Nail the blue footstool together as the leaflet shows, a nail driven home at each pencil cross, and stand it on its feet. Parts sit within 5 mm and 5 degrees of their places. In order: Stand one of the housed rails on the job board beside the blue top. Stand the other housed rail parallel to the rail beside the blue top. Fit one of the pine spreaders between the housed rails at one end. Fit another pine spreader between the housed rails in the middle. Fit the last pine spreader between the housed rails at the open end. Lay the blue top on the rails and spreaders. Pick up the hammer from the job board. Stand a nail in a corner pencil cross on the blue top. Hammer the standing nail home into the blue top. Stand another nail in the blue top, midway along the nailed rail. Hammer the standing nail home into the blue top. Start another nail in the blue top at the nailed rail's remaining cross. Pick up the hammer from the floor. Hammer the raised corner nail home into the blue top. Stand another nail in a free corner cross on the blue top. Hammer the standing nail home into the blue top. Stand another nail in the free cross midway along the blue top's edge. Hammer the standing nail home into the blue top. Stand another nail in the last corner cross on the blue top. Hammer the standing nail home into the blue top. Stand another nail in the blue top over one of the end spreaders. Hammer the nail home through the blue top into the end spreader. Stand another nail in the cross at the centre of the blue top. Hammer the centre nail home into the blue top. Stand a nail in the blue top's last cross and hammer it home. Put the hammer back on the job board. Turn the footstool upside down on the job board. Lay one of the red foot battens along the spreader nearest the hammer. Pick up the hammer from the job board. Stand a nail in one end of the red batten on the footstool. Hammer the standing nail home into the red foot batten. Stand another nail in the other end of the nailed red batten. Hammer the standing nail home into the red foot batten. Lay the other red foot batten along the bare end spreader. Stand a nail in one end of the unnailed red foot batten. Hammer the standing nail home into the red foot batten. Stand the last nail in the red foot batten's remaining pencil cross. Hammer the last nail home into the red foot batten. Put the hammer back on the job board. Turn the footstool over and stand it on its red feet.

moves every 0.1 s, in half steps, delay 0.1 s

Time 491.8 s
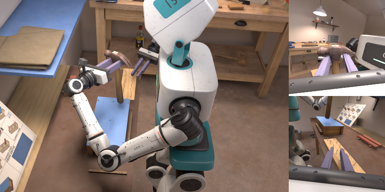C542 R504769589450534420415500553024e594752593 L488699529563500578575472440040e484741428

L502498499500500500467
hold
L492516501485500480500
L475546502457500444500
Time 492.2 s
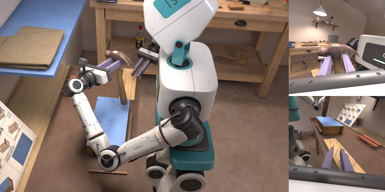C542 R504769589450534420415500553024e594752593 L488699529563500578574470440033e485741428

L461572502437500419500
L454586502430500413500
L446604502432500417500
L432628505435500422500e493492513
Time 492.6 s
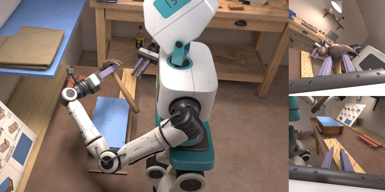C542 R504769589450534421415500553024e594752593 L479716529563499578538413469033e485741425

L432632505445500433500e491490530
L459580503470500464500
L488522502491500490500
hold
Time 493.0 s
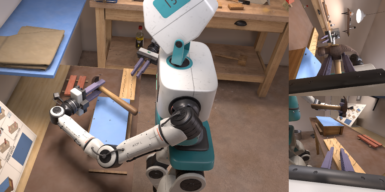C542 R504769589450534421415500553024e594751593 L468738530563499578499400499033e484740430

L502496499
hold
L502498499500500500500
L500496500
L500496500
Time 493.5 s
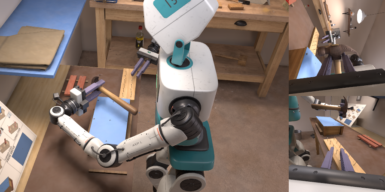C542 R504769589450534420415500553024e594751593 L468737530563500578500400500033e484740430

L500494500
hold
hold
hold
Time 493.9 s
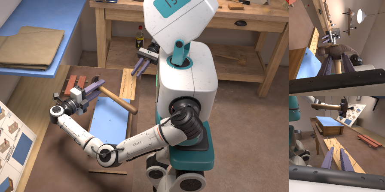C542 R504769589450534420415500553024e594751593 L468737530563500578500400500033e484740430

Le498496494
Le491486486
Le487478485
Le488476487
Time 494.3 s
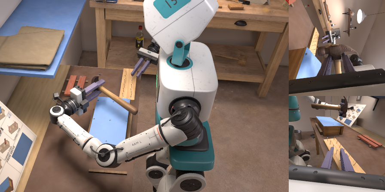C542 R504769589450534420415500553024e594752593 L468737530563500578500400500033e482737428

hold
hold
hold
L497456497529502485500e519534527
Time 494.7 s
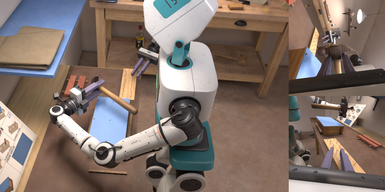C542 R504769589450534420415500553024e594752593 L468737530563500578500400500033e481735427

L494422494554502472500e535562558
L496444493540502479500e530546547
L500498500508500491500e515520520
L505614517464500493500
